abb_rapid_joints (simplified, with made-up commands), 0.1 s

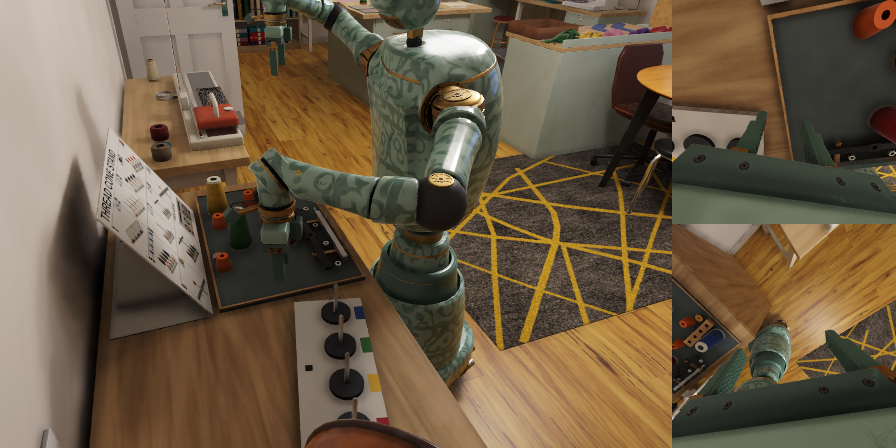R joints 164 76 -126 118 -118 138 -172, 360 -385 295, 0 0 -100, -34 -94 0, 110. L joints 87 62 -79 103 120 -111 59, 486 339 84, -1 0 -100, -30 -96 0, 47. Torso joints 286. Base. Camera 581 1083 666, -23 -81 -54, -96 26 1
T_ROB_R: MoveAbsJ [163.8,76.4,-125.9,117.5,-117.9,138.1,-172.0], v10, fine, tool0;
T_ROB_R: g_MoveTo 110.0;
T_ROB_L: MoveAbsJ [86.6,61.8,-79.0,102.8,120.4,-111.1,59.3], v10, fine, tool0;
T_ROB_L: g_MoveTo 46.9;
Set_torso [285.6];
Set_base [0.0,0.0,0.0];

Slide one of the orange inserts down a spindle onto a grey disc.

T_ROB_R: MoveAbsJ [163.8,76.4,-126.0,117.5,-117.9,138.1,-172.1], v10, fine, tool0;
T_ROB_L: MoveAbsJ [88.6,53.1,-79.7,96.0,120.7,-112.7,61.9], v400, fine, tool0;
Set_base [0.0,-0.1,0.0];
